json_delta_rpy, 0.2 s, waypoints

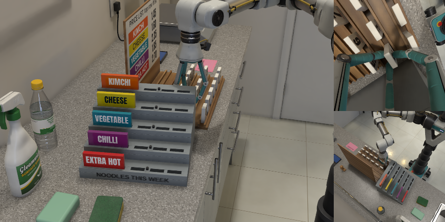R 474 -268 72, 0 7 -100, -49 87 6, 17, tips 0 -15 200, 12 7 200, -13 8 200. Base. Camera 227 921 728, 22 -84 -49, -97 -26 0

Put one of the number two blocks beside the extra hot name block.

{"arm": {"position": {"x": 0.0, "y": 2.2, "z": 58.1}, "rotation": {"roll": 0.1, "pitch": 0.0, "yaw": -4.1}, "grip": 0.01, "thumb": {"thumb_x": 0.0, "thumb_y": 2.2, "thumb_z": -0.1}, "index": {"index_x": -7.2, "index_y": -4.8, "index_z": -2.8}, "middle": {"middle_x": 4.1, "middle_y": 0.4, "middle_z": -1.0}}, "base": {"forward": 0.1, "left": 0.2, "turn_left": 0.0}}
